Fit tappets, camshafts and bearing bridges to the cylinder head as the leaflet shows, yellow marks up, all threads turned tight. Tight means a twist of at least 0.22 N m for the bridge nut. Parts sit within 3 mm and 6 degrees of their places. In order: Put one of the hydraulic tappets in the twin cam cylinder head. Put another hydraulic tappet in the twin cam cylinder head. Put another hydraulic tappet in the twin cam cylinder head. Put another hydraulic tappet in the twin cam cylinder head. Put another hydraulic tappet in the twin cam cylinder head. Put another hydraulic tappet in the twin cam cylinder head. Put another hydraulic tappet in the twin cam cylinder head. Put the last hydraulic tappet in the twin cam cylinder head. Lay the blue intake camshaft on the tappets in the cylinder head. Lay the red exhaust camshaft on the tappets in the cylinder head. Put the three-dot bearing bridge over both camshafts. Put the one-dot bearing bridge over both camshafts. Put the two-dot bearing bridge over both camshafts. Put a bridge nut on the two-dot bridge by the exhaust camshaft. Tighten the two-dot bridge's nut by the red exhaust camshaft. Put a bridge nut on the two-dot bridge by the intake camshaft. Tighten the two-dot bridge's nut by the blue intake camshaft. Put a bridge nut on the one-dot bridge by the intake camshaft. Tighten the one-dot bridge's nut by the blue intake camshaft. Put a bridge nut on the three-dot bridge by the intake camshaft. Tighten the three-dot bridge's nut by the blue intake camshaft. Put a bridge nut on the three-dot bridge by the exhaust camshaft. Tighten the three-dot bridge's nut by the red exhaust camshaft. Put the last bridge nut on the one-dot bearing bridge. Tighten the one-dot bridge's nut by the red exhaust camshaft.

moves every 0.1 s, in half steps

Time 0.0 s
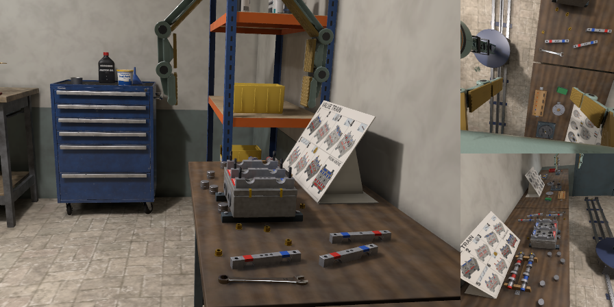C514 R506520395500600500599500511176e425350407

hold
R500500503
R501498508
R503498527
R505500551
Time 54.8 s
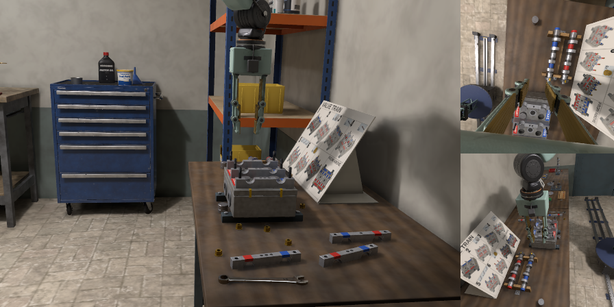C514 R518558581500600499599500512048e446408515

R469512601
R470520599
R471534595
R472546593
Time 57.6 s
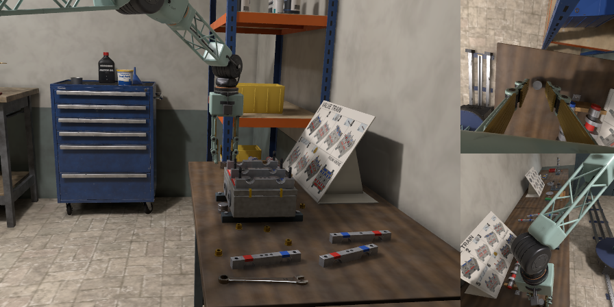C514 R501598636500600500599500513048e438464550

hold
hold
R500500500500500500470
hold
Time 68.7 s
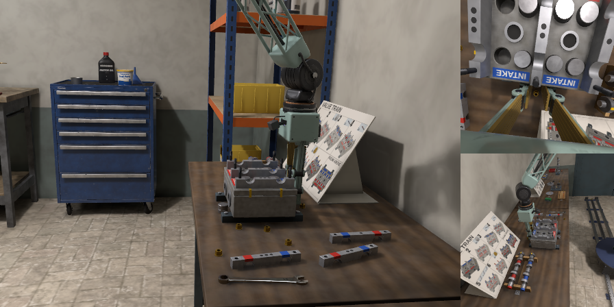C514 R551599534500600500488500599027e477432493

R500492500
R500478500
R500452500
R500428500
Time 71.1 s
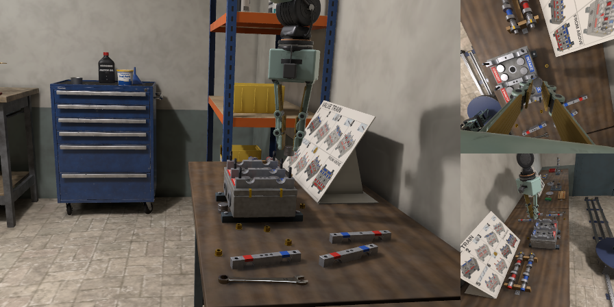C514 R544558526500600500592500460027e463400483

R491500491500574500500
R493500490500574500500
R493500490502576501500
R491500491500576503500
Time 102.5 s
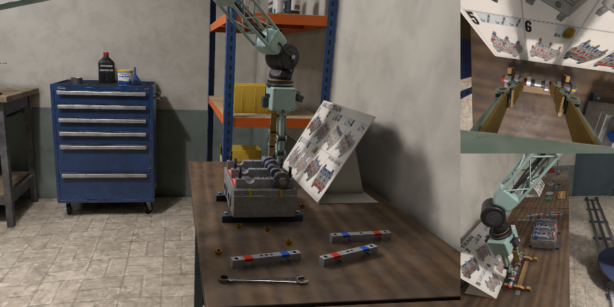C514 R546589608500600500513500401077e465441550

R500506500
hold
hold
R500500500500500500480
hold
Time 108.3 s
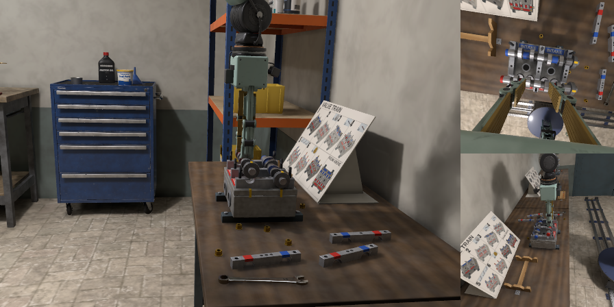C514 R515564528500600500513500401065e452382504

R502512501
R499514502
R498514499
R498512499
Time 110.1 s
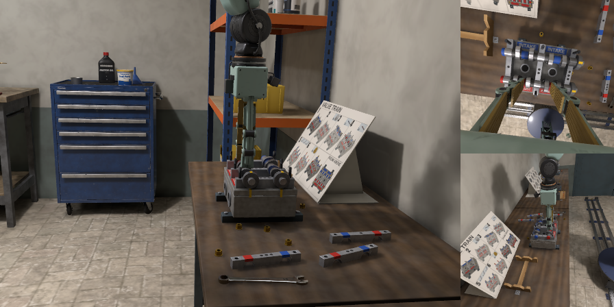C514 R515570528500600500512500401077e455386505

R501478496
R502466484
R503466468500498500460
R507476443500496500460
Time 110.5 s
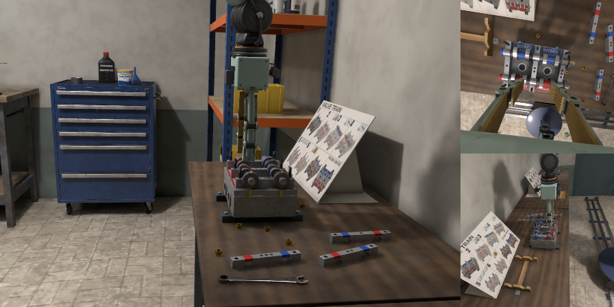C514 R515563523500600500514500401077e453382502

R510492421500496500460
R514500402500494500460
R514500392499494502471
R514498389499494502500
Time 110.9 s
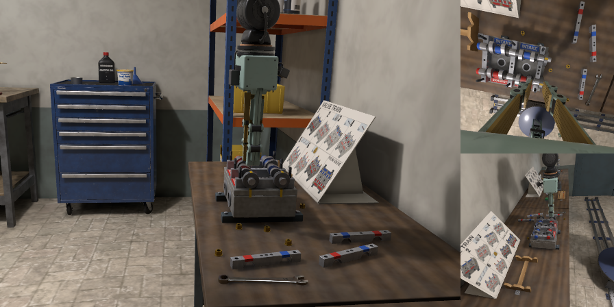C514 R518563502500600501517501402032e455380489

R514500389497494500500
R515500387498494499500
R514502389497494500500
R514510392497494500500
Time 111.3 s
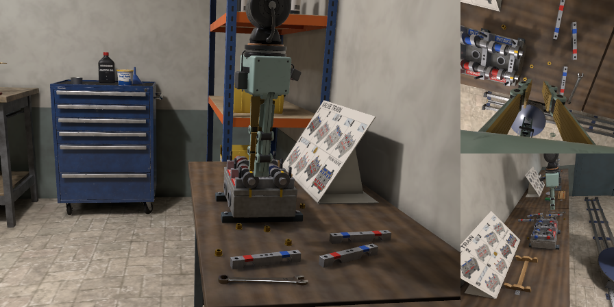C514 R521563479500600502522502403032e457379473

R512522398496494499500
R512542405496494499500
R511560414496494499500
R510574425
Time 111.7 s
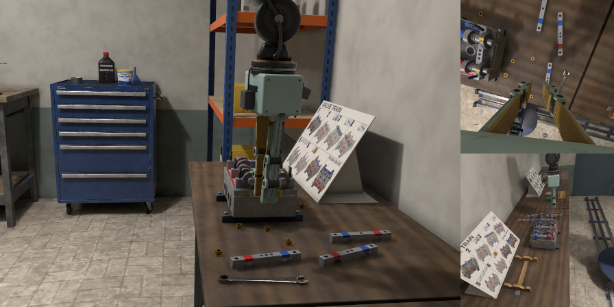C514 R523573459499600501527501404032e463385460

R509578437497498498500
R506576455497498498500
R504572471497498498500
R501554488
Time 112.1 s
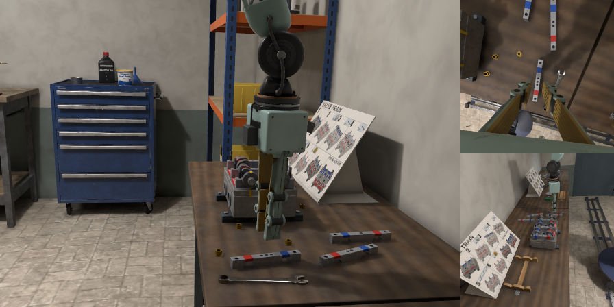C514 R524588450499600501528501404032e472397453

R500536497
R500518500498500499500
R500508500
R500502500
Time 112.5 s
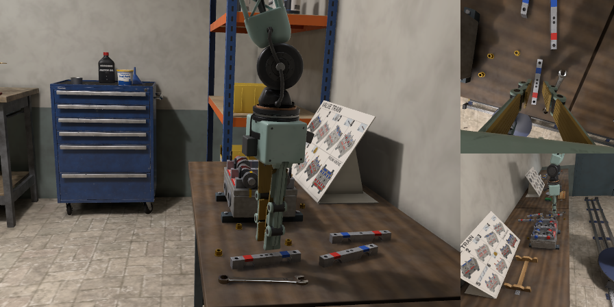C514 R524592450500600500528500404032e474401453

hold
hold
hold
R499508502
R499516502
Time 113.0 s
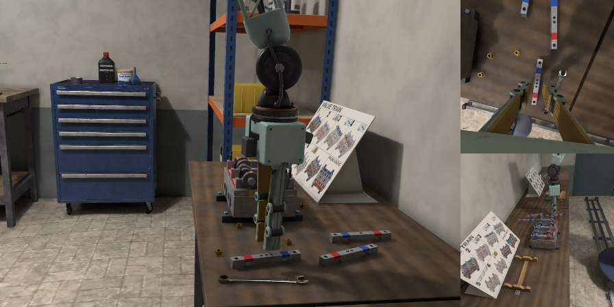C514 R524593450500600500528500404032e475401453

R499526502
R499528502
R499530502
R500526500
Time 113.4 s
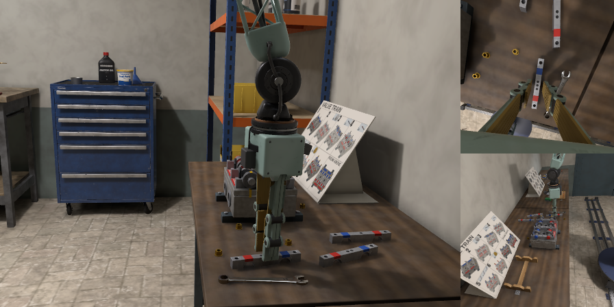C514 R524599450500600500528500404032e477405453

R500520500
R500514500
hold
hold
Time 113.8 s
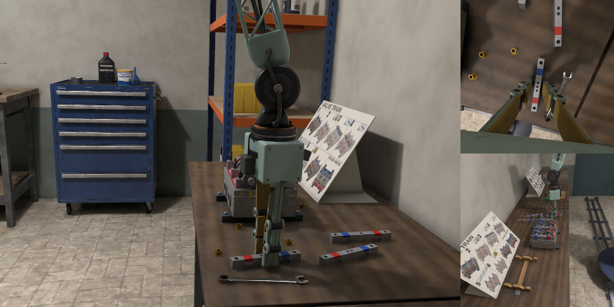C514 R524601450500600500528500404032e479408453

R500498500500500500468
R500500500
hold
hold
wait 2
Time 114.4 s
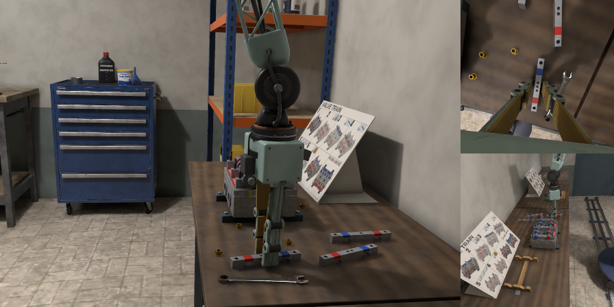C514 R524601450500600500528500404024e479408453

hold
hold
hold
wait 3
R502492501
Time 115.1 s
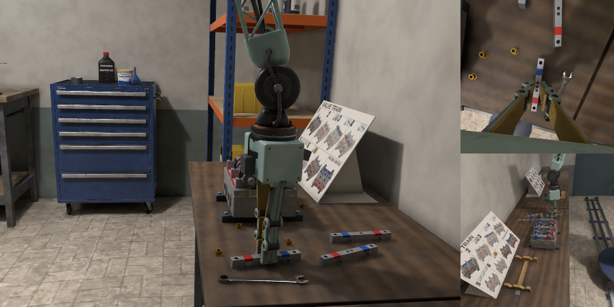C514 R524601450500600500528500404015e479408453

R500480503
R501456513
R501436526500502500500
R503422544
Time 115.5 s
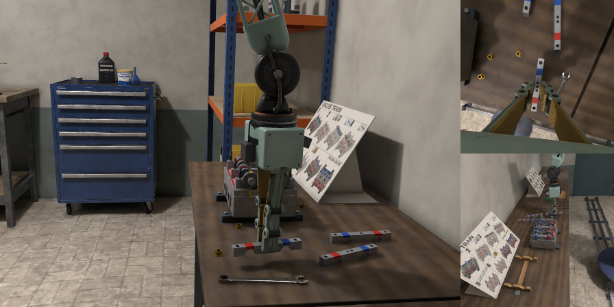C514 R524595452501600500528500404015e475401455

R502420558499504502500
R502424568500506503500
R504426577502506501500
R506428581502506501500
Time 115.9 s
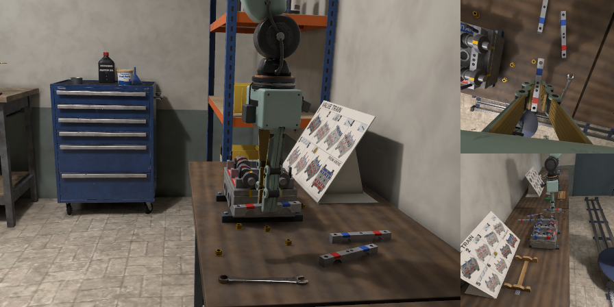C514 R525577467501600499524499403015e466389465

R505430582502506501500
R506436584502508501500
R504448587502508501500
R505464592502506501500
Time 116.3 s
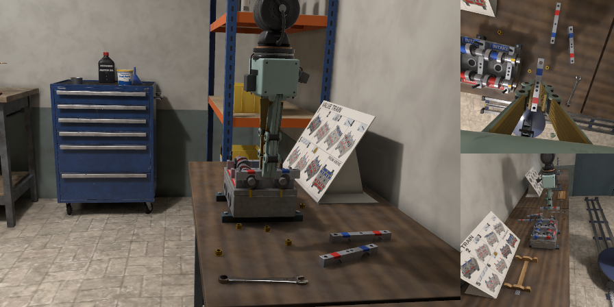C514 R526563485500600499518499402015e459382477

R506480594502506501500
R507492586503506500500
R504498572503506500500
R501502550
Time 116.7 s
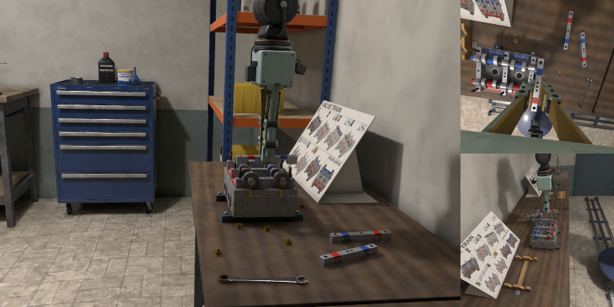C514 R527560501500600498514498401015e457382488

R502502531504504501500
R502504514
R500506503503500500500
R500508500
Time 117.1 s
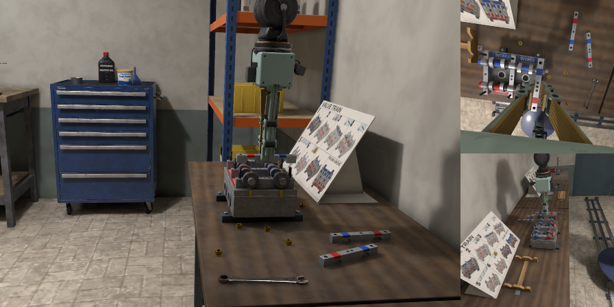C514 R527561507500600500512500401015e458383490

R498506499
hold
hold
hold
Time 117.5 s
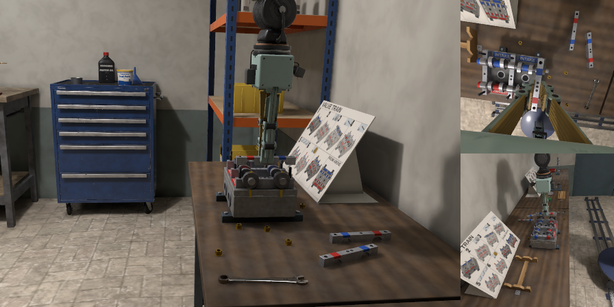C514 R527562507500600500513500401015e458384490

R503508500
R503516500
R500524500
R500528500
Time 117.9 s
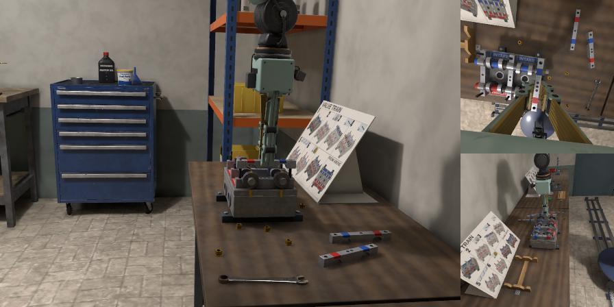C514 R527565507500600500513500401015e459386490

R500530500
R500528500
R500518500
R503512500
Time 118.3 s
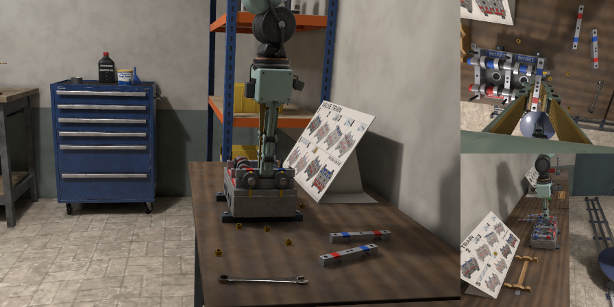C514 R527571507500600500513500401015e462389491

R500506500
hold
hold
R500502500500502500510
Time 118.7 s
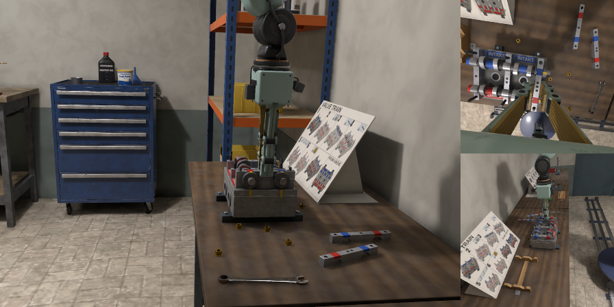C514 R527571507500600500513500401015e463390491

hold
hold
hold
hold
hold
